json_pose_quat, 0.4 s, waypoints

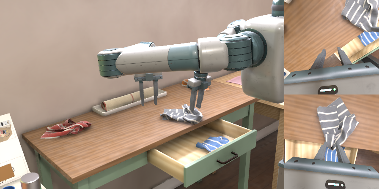R 495 -41 950, 17 0 -98, -1 -100 0, 40. L 563 213 1028, -1 -1 -100, -51 -86 1, 51. Base. Camera -589 1182 1622, 73 -59 -34, -64 -77 -4
{"right": {"position": [0.495, -0.041, 0.950], "rotation": [0.001, 0.996, -0.005, 0.087], "gripper": 0.040}, "left": {"position": [0.563, 0.213, 1.028], "rotation": [0.004, 0.965, -0.263, -0.002], "gripper": 0.051}, "base": [0.000, 0.000, 0.000]}

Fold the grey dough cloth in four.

{"right": {"position": [0.498, -0.050, 0.955], "rotation": [-0.001, 0.996, -0.012, 0.084]}, "left": {"position": [0.570, 0.202, 1.025], "rotation": [0.001, 0.971, -0.238, 0.001], "gripper": 0.048}}
